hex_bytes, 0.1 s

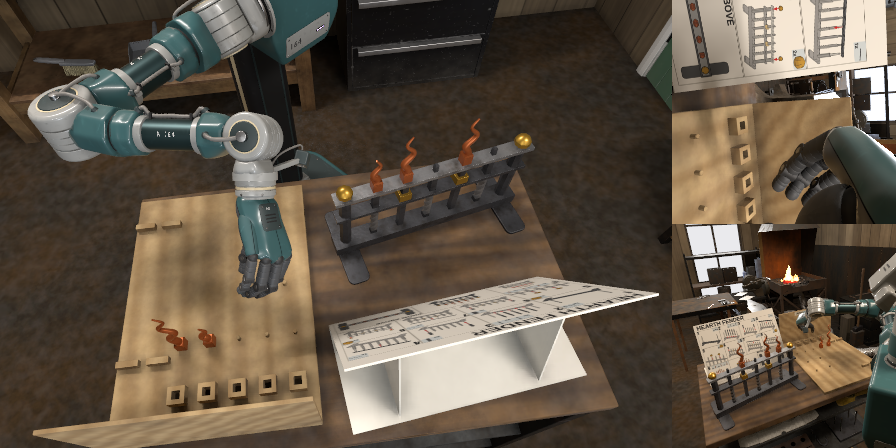R -158 650 308, -48 80 -35, 61 3 -79, 27, tips 15 25 125, 21 67 125, 4 68 126, -13 69 122, -27 70 110. Base. Camera 823, -3 85 53, 100 4 0

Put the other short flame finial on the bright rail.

7D182491E89E8138F3B59800800800800800800800800800800800800800800800800800800
